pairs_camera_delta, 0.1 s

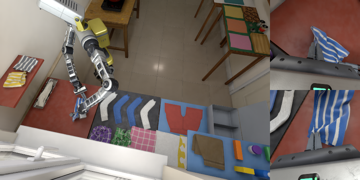R -477 83 1262, 32 85 41, -90 41 -15, 3. L -478 220 1128, -49 46 74, -35 -88 32, 4. Base. Camera 1980, 2 -44 -90

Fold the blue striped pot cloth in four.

R: position x=+0 y=+0 z=+0 grip=+2 | L: position x=-1 y=-12 z=-2 rotation rx=-5.1 ry=-1.3 rz=+4.4 grip=+1 | base forward=+0 left=+0 turn_left=+0.0
